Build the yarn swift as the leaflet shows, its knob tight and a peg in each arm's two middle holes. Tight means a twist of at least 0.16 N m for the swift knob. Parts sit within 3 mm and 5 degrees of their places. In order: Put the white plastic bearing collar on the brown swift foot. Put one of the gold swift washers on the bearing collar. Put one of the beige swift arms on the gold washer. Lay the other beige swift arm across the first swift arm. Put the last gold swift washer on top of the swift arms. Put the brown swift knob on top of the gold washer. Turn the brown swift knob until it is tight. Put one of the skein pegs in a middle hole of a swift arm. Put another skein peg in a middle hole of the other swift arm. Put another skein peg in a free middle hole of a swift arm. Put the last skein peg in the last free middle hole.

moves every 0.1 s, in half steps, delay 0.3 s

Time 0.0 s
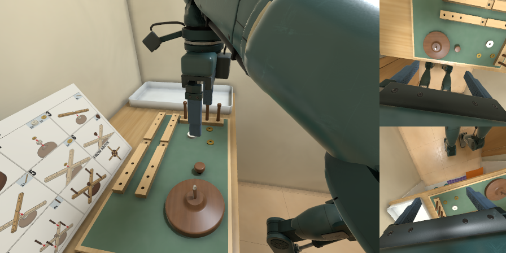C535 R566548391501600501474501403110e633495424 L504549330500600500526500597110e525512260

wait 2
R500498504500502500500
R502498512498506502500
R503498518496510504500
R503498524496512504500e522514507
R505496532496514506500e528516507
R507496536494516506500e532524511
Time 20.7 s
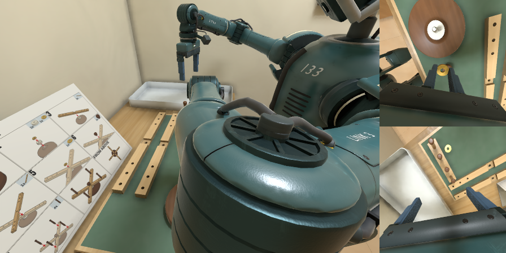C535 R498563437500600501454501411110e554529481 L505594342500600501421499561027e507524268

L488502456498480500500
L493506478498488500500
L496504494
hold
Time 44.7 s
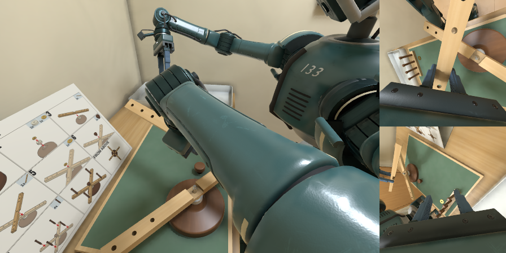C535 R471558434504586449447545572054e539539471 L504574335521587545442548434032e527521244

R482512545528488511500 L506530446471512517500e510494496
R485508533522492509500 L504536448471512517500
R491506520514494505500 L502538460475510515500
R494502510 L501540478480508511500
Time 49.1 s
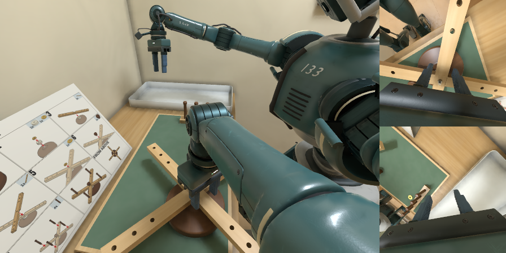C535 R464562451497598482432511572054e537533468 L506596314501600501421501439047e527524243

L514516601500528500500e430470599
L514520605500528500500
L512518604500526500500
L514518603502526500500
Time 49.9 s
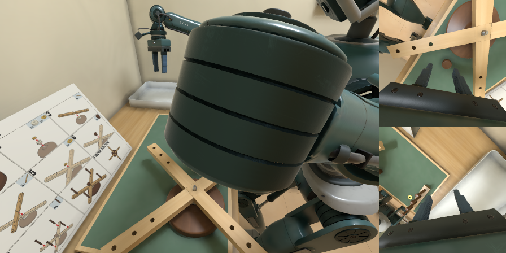C535 R464562451497598482432511572054e537533468 L511591351501600501403501478050e507513277

L514518601500526502500
R500500500 L514518603502528502503
L512520604502528500500
L512518604502526500500
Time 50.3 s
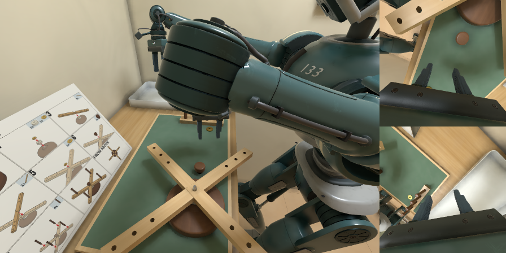C535 R464562451497598482432511572054e537533468 L514595374501600501400501498050e501515301

L512518602500526502500
L512518596500526502500
L509522572502520500500
L502524544502514500500
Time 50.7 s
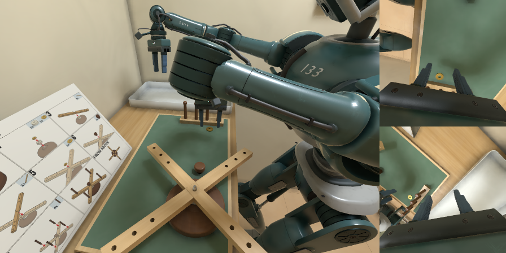C535 R464562451497598482432511572054e537533468 L516599394501600501401501516053e502521323

L497516520
L498506506
hold
hold
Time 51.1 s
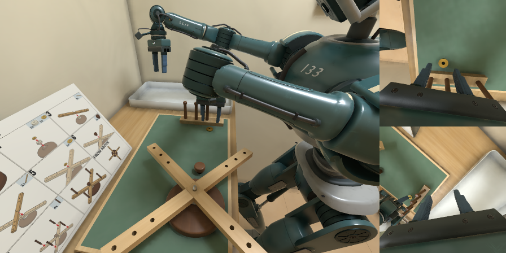C535 R464562451497598482432511572054e537533468 L519604410501600500405501532053e506528338

hold
L498516500500500500494
L498532500500500500493
L498536500
L498532500
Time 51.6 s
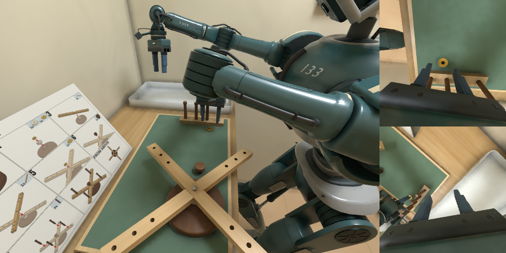C535 R464562451497598482432511572054e537533468 L518604410501600501405501532052e507528339

L500530500
L500528500
L500516500
hold
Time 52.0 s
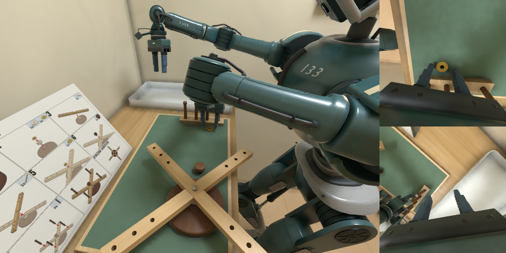C535 R464562451497598482432511572054e537533468 L518611410501600501405501532046e506532340

hold
L500500500500500500460
L500500500500500500460
L500500500500500500460
hold
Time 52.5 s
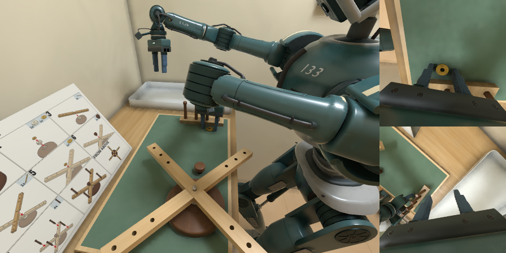C535 R464562451497598482432511572054e537533468 L518615410501600501405501532046e506534340

hold
hold
hold
hold
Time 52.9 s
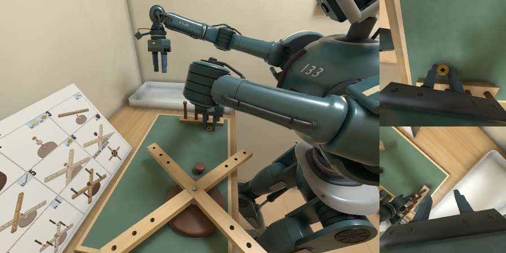C535 R464562451497598482432511572054e537533468 L518615410501600501405501532028e506534340

L498476496
L497454486
L490454452e484458457
L483470421
L480476405
L480478403
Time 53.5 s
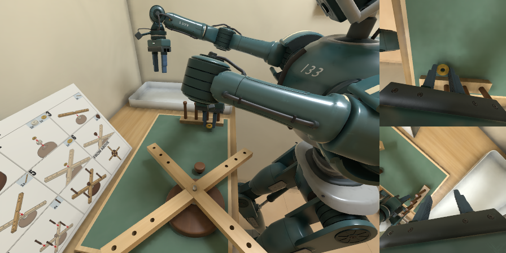C535 R464562451497598482432511572054e537533468 L518609408501600501405500532028e506531338

L480476401
L480476401
L480478401
L480478401
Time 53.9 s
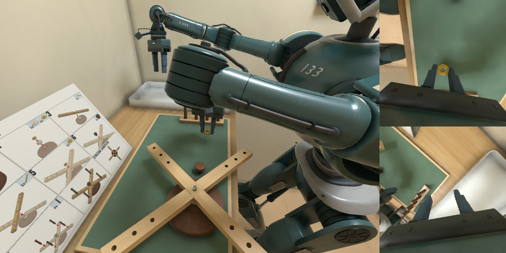C535 R464562451497598482432511572054e537533468 L514604390501600501405500532028e501523320

L478476401e514480399
L480476403e520482399
L480476403e526492397
L480478401e534496397
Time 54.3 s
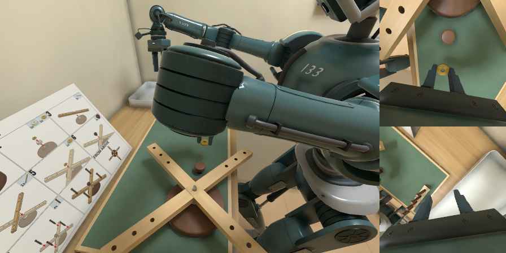C535 R464562451497598482432511572054e537533468 L509598366501600501405500532028e500519298

L480478401e542500398
L480476403e548504404
L480478405e552512412
L480480411e555514420
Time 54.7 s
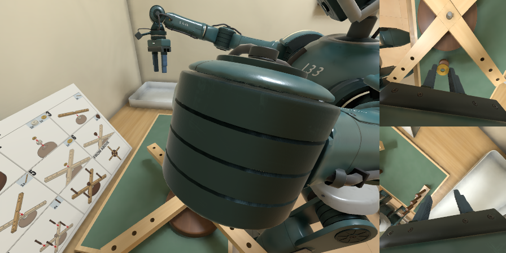C535 R464562451497598482432511572054e537533468 L505593344501600501405500532028e506517275

L485492433e542514442
L490506454
L495508478
L498504494
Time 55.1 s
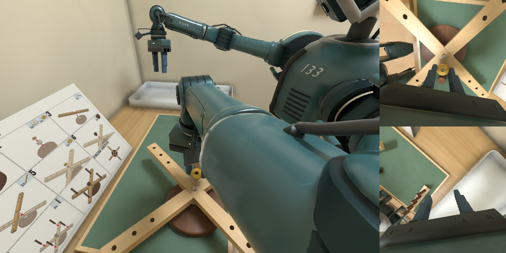C535 R464562451497598482432511572054e537533468 L501589327501600502405500532028e517519254

hold
hold
L500500500
hold
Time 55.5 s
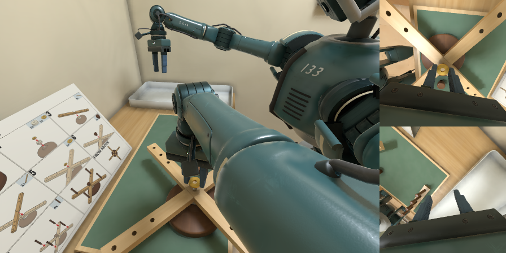C535 R464562451497598482432511572054e537533468 L500589321501600501405501532028e521521250

hold
L500506500
L500510498
L498514498
L498514500
L500514500
L500516500
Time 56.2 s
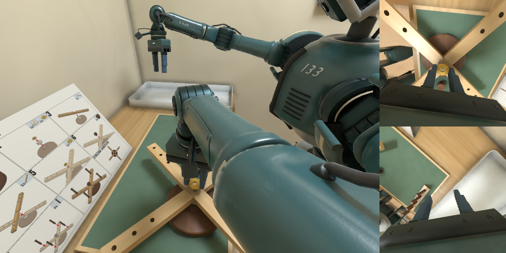C535 R464562451497598482432511572054e537533468 L500591321501600501405501532028e521522250

L500516500
L500516500
L500512500
hold
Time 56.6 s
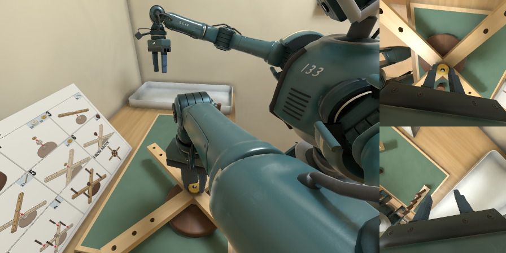C535 R464562451497598482432511572054e537533468 L500594321501600501405501532028e520523250

hold
hold
L500504500500500500517
hold
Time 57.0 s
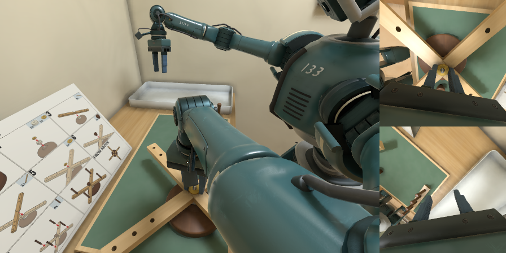C535 R464562451497598482432511572054e537533468 L500596321501600501405500532027e520524250

hold
hold
L500490500500498500500
L502468502500492500500
